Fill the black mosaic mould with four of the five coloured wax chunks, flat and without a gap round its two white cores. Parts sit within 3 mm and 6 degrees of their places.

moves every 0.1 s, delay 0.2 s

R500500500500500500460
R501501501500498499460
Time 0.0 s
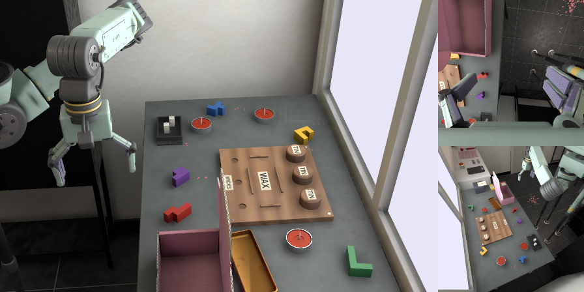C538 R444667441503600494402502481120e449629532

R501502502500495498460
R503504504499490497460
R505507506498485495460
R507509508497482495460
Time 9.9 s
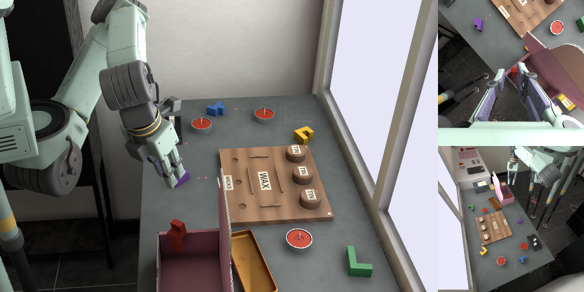C538 R479667443519595526581499442023e450618516

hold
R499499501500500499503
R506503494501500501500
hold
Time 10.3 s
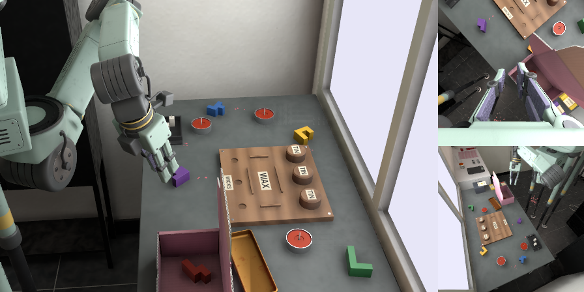C538 R476667446520595526581499441023e447619519

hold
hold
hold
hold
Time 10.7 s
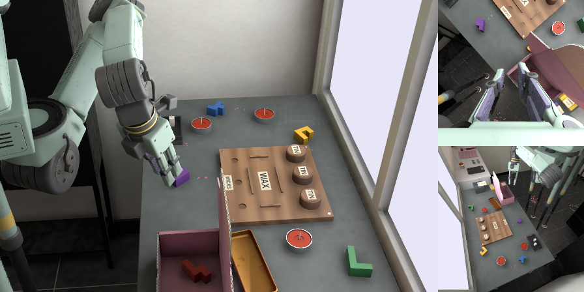C538 R476667445519595526581500441026e447618518

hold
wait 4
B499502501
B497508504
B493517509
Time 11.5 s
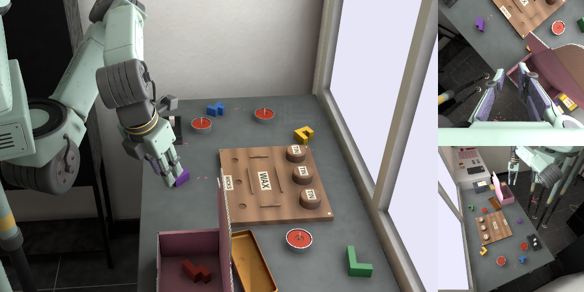C538 R476667445519595526581500441026e447618518

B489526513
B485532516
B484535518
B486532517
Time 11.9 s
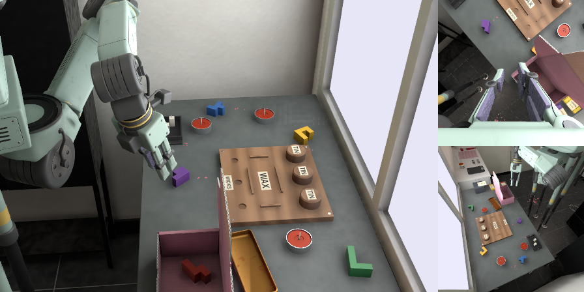C538 R470667454518595527583500444026e437618528

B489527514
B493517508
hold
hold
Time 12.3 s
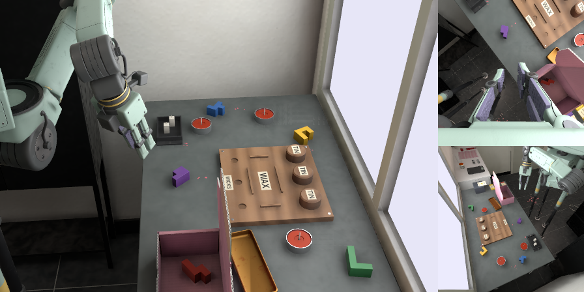C538 R459667469517595527585499447026e424618540

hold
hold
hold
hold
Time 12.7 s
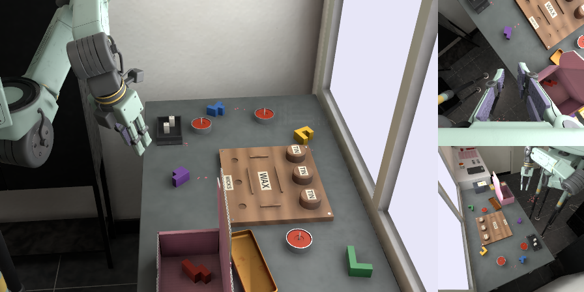C538 R458667469517595527585500448026e425618540

R501500499500500500516
R503500497500501500500
R505500493500503500500
R508502488499507501500
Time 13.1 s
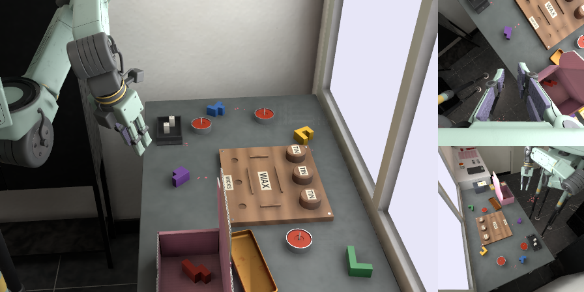C538 R458667469517595527585499448028e425618539

R511503485499512502500
R513505483498516502500
R514506481498518502500
R513508481498519501500
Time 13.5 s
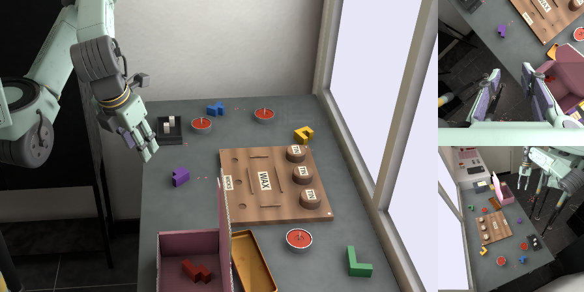C538 R462668464518595524578501437042e432618537

R512509482498520501500e524517497
R511511484498520501500
R511511484499521500500
R510511485499520500500
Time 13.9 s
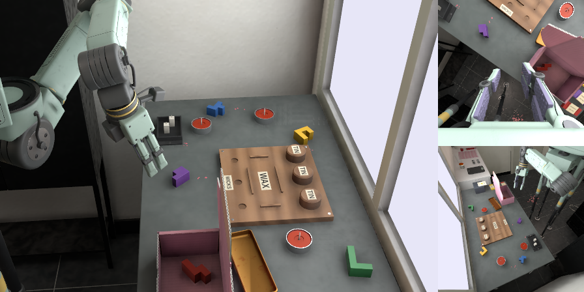C538 R467671457522596516558500419042e441624536

R509511486499520500500
R509512487499520500500
R509513487499520500500
R508513488499520499500
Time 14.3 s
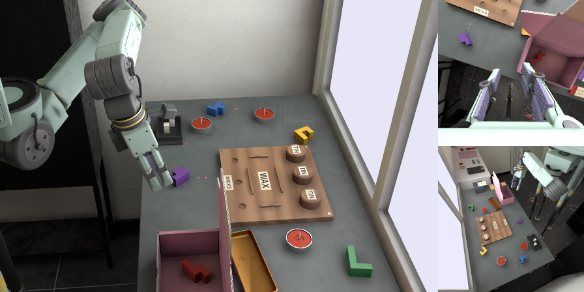C538 R471676451525597508533500405042e448631535

R508513488499520499500e512523500
R508513488499520499500e512525500
R508514489499520499500
R508514489499520499500
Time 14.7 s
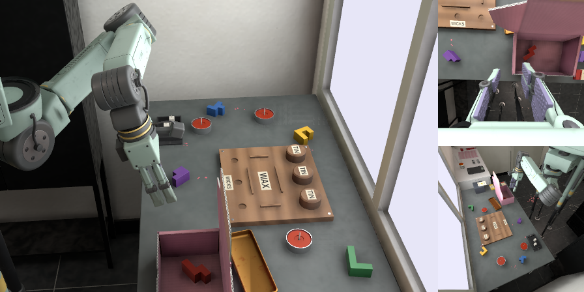C538 R475682446526596500505498400042e453640534

R508515490499520499500
R508515490499520498500
R508515490499520498500
R508515490499519497500
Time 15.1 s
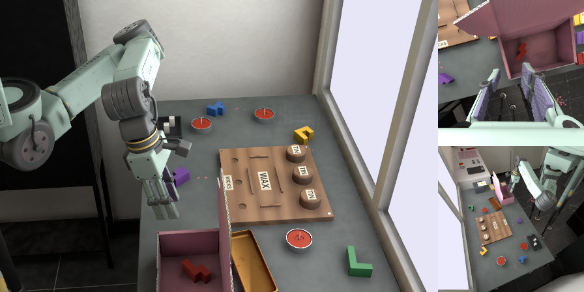C538 R478688441526596491476497403042e455649535

R509515491499519497500
R509516491498520497500
R510518491498520497500
R510519492499519496500
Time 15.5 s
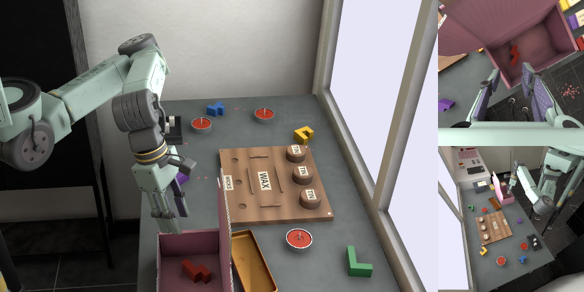C538 R482694437526595483450498413042e456658536

R511521492499519496500
R510524493499517497500
R509525494499513497500
R506521496499507498500
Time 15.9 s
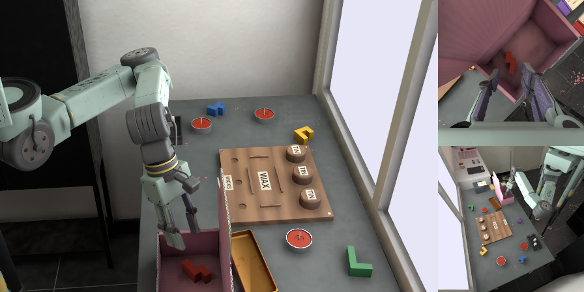C538 R486702434524593474429499430042e455667536

R503514498
R500507499e500508498
R500503500
hold
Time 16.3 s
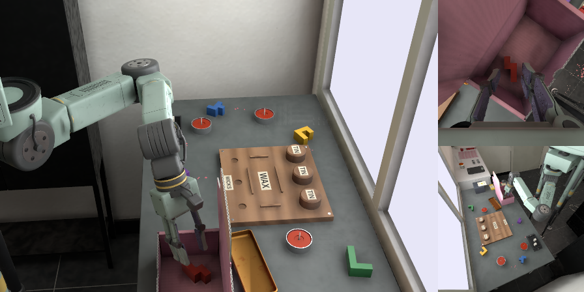C538 R488710432524593471423500437042e454672536

R500500500
hold
hold
R503507497
R505514495
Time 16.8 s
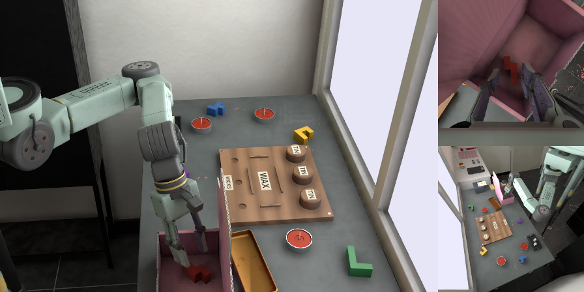C538 R488710432524593471423500437042e454673536

R506518493
R505518494500500500495
R504514496
R503509497
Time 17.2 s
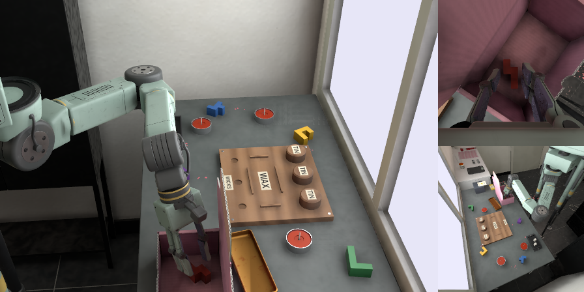C538 R490717430524593471423500437042e456676534

hold
hold
R500500500
R500500500500500500486
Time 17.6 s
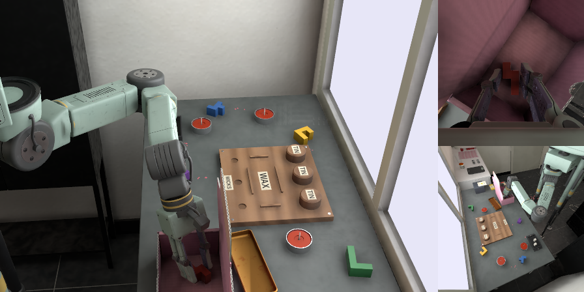C538 R491719429524593471423500437037e457677534

hold
hold
hold
hold
hold
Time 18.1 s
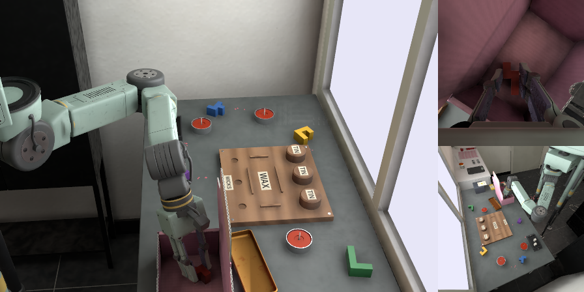C538 R491719429524593471423500437031e457677534

hold
R500500500500500500490
hold
hold
hold
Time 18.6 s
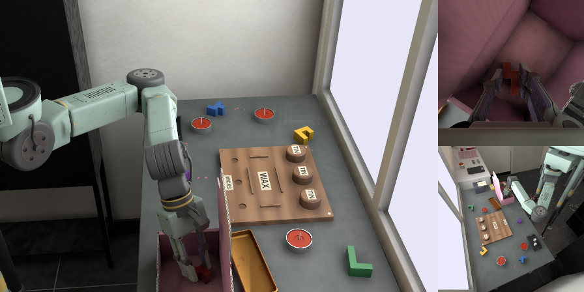C538 R491719429524593471423500437030e457677534

hold
R499495500
R498489499
R496478499
R495469499
R493459505
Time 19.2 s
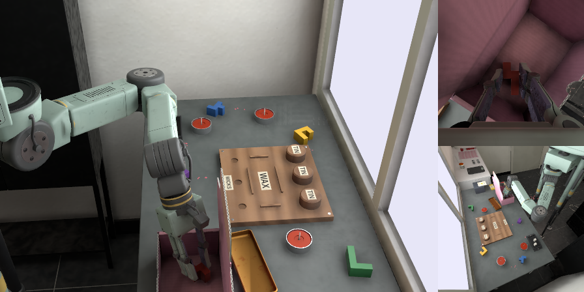C538 R491716429524593471423500437030e457675534

R491455512500501500500
R491460525500502500500e480487518
R492469538500504500500e468499523
R494484548500505500500
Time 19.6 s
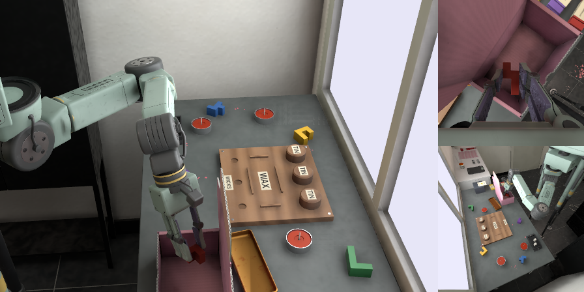C538 R487699432524593471422500437030e455666537

R495498553500505500500
R497511553500505500500
R498518552500504501500
R498523549501503501500
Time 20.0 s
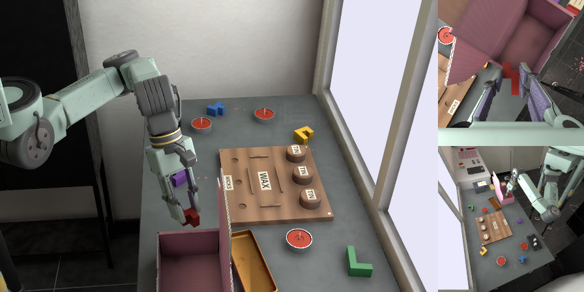C538 R485694451522592469418500442030e434674548

R497527548501502501500
R496531545501502500500
R495534541
R496534532e462527496
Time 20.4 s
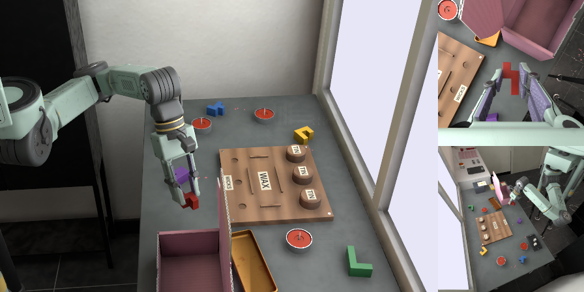C538 R484704471520592468416499446030e413686552

R496530523e472522494
R497522512
R499513505
R500507501
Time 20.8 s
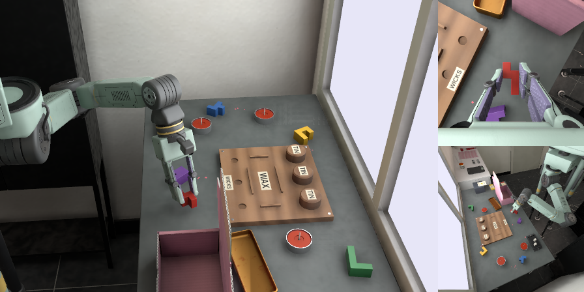C538 R482717483520593468415500447030e400695550

R500504501
hold
hold
hold
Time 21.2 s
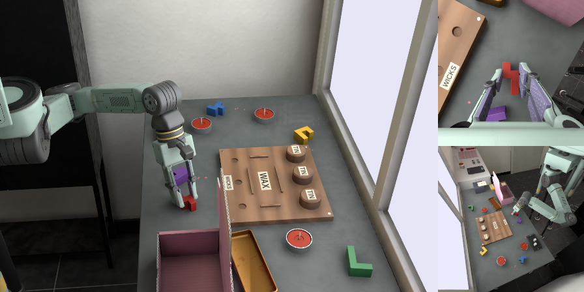C538 R482720484520593468415500447030e399696549

R500500500500500500512
hold
hold
hold
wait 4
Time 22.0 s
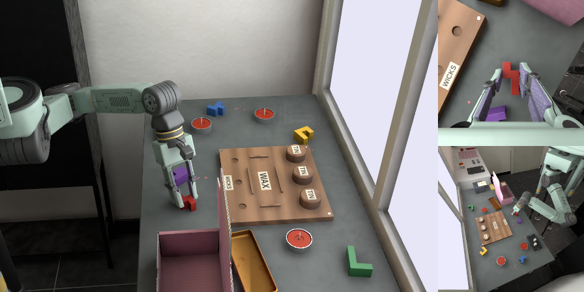C538 R482720484520593468415500447038e399696549

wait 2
R500496500
R500491500501498501500
R501489500502495503500
R502491499503491505500
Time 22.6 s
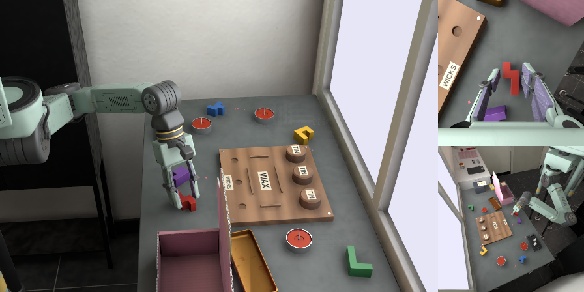C538 R482719484520593468416500446042e400695550

R502493499504487507500
R502495499504485509500
R502496500504484511500
R503497500504484511500
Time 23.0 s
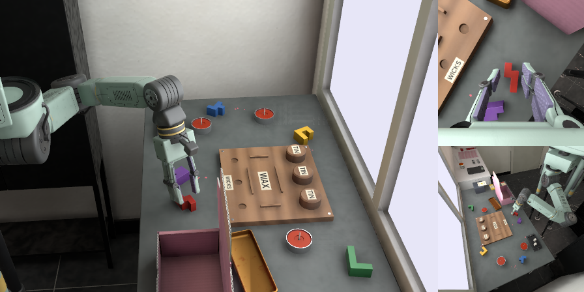C538 R482715484517595475424496435042e408688552

R503498500504485511500e525474501
R503499500504486512500e523467502
R502499500503485513500
R503499500503485513500e523477497
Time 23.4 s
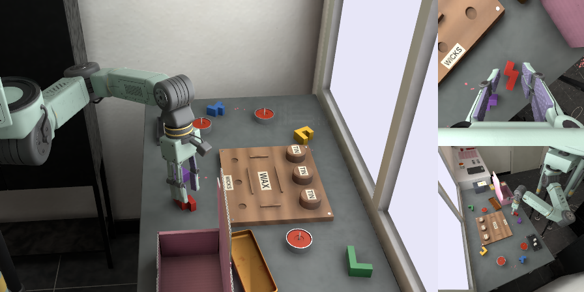C538 R484714484506598483441490420042e417677553

R503499500503486513500e522474496
R503499500503486513500
R503499500503486512500e518475496
R503500500503486512500
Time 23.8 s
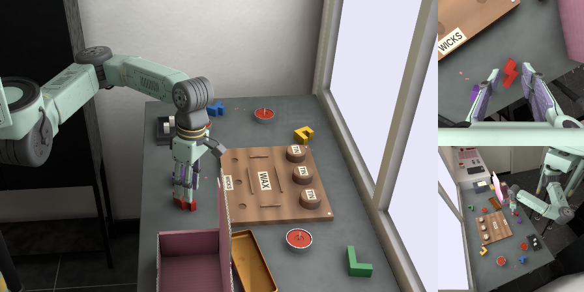C538 R485714484490599487462484409042e426667551

R503499501503486513500
R503499501503487514500e519484492
R503500501503487514500e517477492
R504500501503486513500
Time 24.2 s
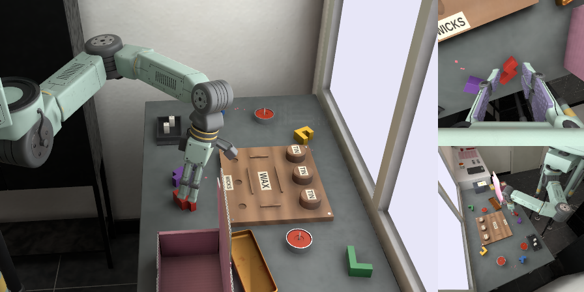C538 R486713484475596488484483403042e434660549

R504500501503486513500
R504500502502486513500
R503500501502486513500e513490492
R503501502502486513500e511483492
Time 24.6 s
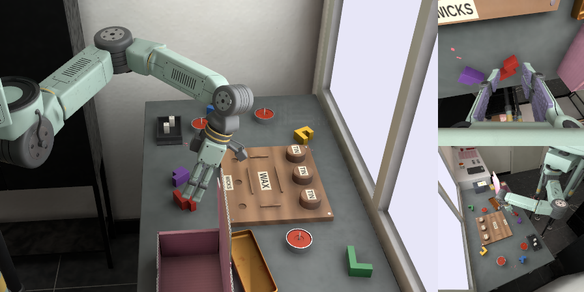C538 R488713484459590485506486401042e440655546

R504501502502486512500
R504501502501485512500
R504501502501485512500
R504501503501486511500
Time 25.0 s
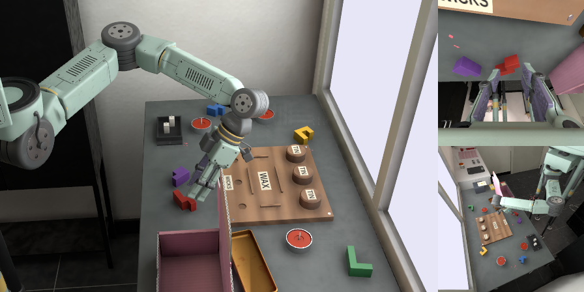C538 R489714485447582478528492404042e444652543

R504501502500487510500
R503502502500488508500
R503502502500492505500
R502501502500495503500
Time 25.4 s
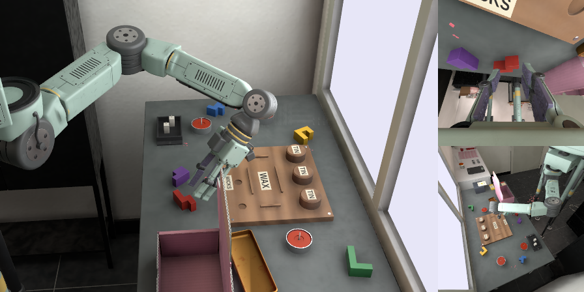C538 R491714486441573467547498412042e446654542

R501500500
hold
hold
R498506499500500500500
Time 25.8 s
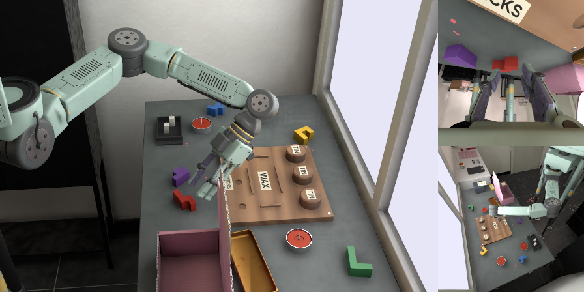C538 R491715486440571463553500415042e446655542

R496511497500499500500
R494514496
R493513495500499500494
R494509496
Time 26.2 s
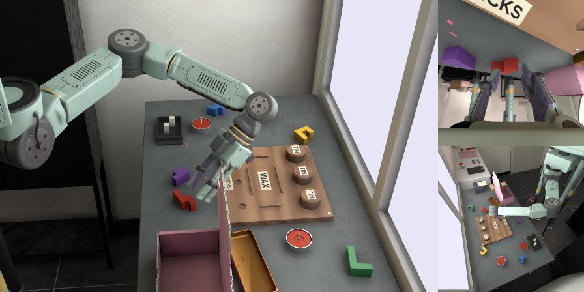C538 R490717486440571463553500415042e445657543

R496506497
hold
hold
hold
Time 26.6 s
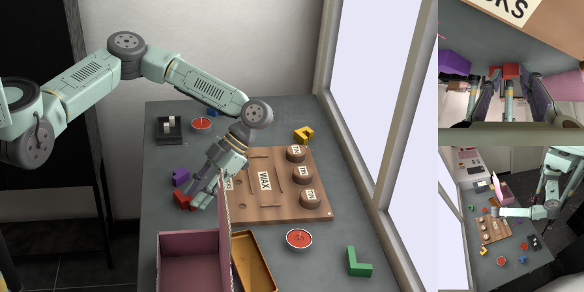C538 R488721484440571462554500416036e444658543

R500500500500500500486
hold
hold
hold
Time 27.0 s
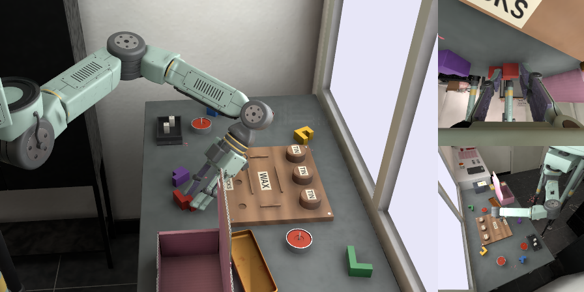C538 R488721484440571462554500416031e444658543

hold
hold
hold
hold
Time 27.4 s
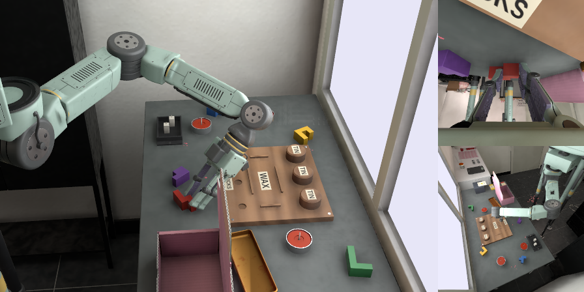C538 R488721484440571462554500416030e444658543

R500495500
R501489501500501500490
R503479504500502497500
R505473508499502493500
R506471512499504488500
R505474515499506484500
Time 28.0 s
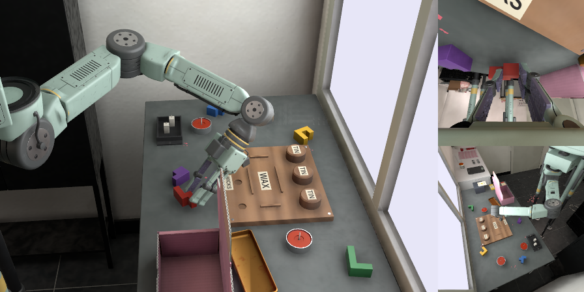C538 R489715485442572463552499415030e443653544

R504479517500507483500
R503483518500507482500
R502488518500507483500
R501490519500507482500
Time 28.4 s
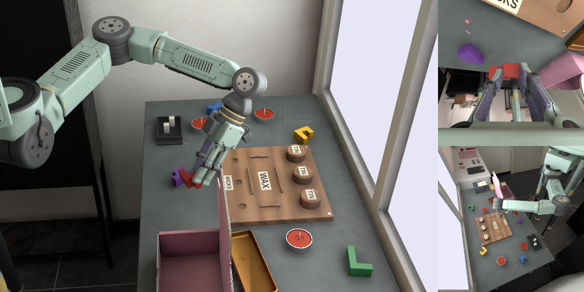C538 R491705491456584467544487411030e433647547

R500492519500507482500
R500494519500508483500
R499496519501508483500
R498498519501508483500
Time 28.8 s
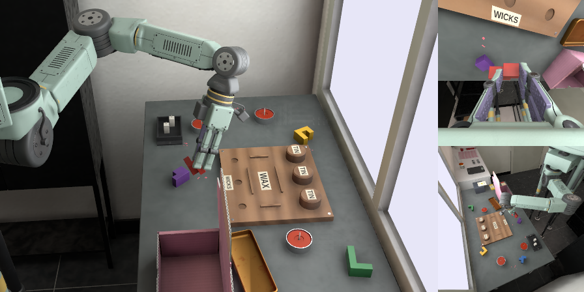C538 R491701499476592470530478407030e421646551

R497499519501508483500
R497500519501509483500
R497502519501509483500
R496503519501509483500
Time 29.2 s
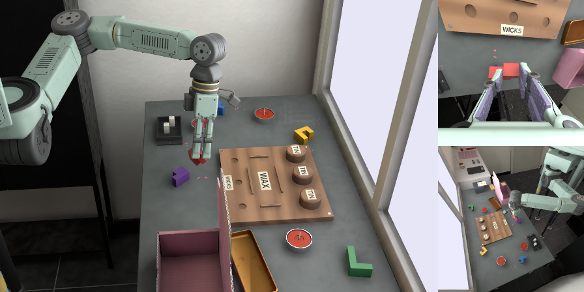C538 R491700507496596473513474404030e407650554

R495504519501508483500
R495506519501509483500
R495507517501509483500
R494509517501509483500
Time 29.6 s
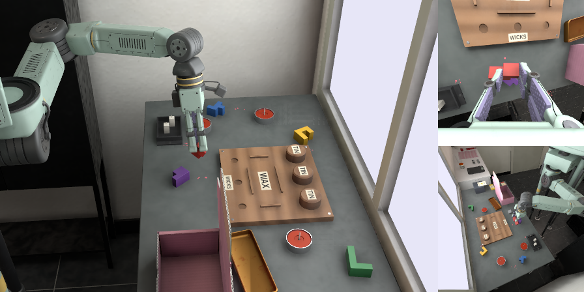C538 R489702515516595474494475403030e391658555

R494510517501509483500
R494512516501509483500
R494514514501509483500
R493515513501508483500
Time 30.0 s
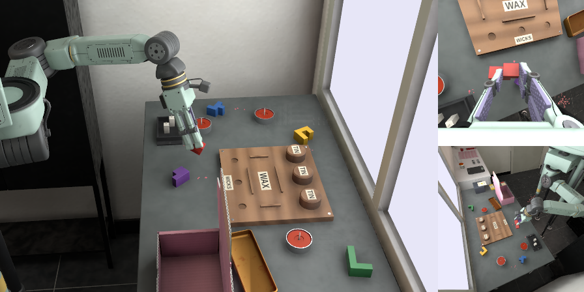C538 R486705522535589472476480405030e376672552

R493517512502508483500
R494519509502508483500
R495519505502507485500
R496517503502506488500
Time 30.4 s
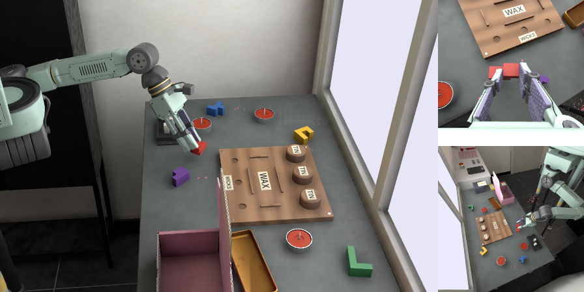C538 R484712527552579469461490409030e363689544

R497513501502503493500
R498509500501502496500
R499506499
hold
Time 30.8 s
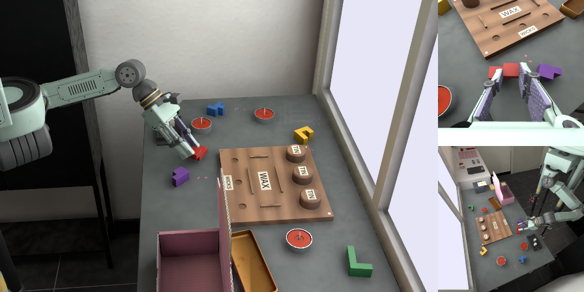C538 R482718528561571466454498411030e358698537

R500502500500500500500
hold
R500500500
hold
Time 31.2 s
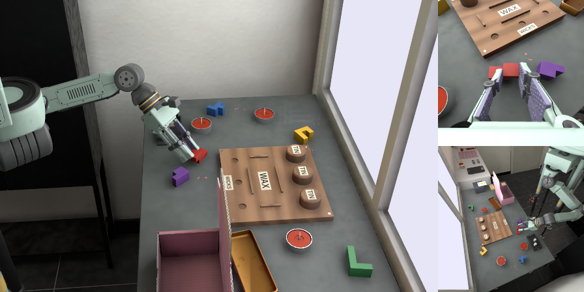C538 R482720528562571466453499412030e357699537

R500500500500500500512
hold
hold
hold
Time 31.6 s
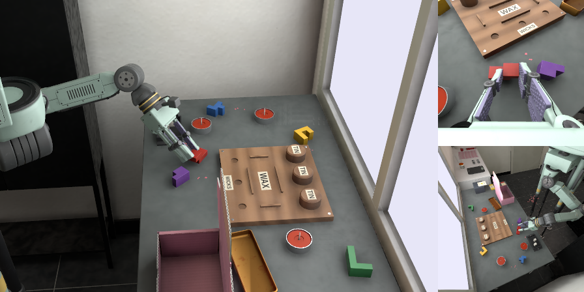C538 R482720528562571466453499412034e357699537

hold
hold
R500495500
R501490500501500502500
R502488500503500506500
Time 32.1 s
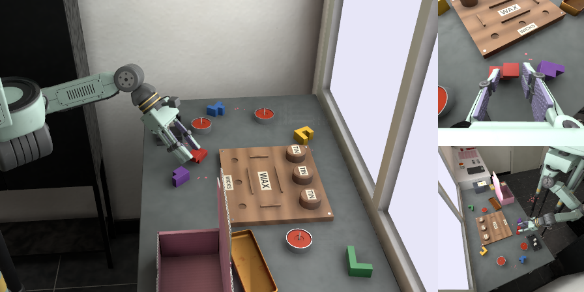C538 R482720528562571466453499412042e357699537

R503488500506500510500
R504490500508500514500
R505491499509500516500
R505494499510500518500
